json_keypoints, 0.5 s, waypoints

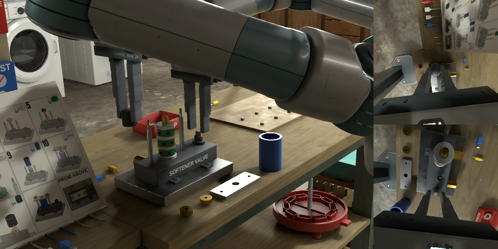R 581 42 114, 1 0 -100, 100 0 1, 32. L 548 287 217, 0 0 -100, 100 3 0, 31. Base. Camera -237 949 538, 65 -69 -32, -74 -68 -4
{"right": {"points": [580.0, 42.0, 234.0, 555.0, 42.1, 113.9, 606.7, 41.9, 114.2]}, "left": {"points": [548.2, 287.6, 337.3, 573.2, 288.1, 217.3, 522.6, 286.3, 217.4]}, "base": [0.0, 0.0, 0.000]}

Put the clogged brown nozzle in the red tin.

{"right": {"points": [580.4, 41.7, 222.6, 571.2, 41.5, 102.6, 591.2, 41.5, 102.7]}, "left": {"points": [548.2, 287.8, 337.4, 557.9, 287.5, 217.4, 537.8, 286.9, 217.4]}, "base": [0.1, 0.1, 0.000]}
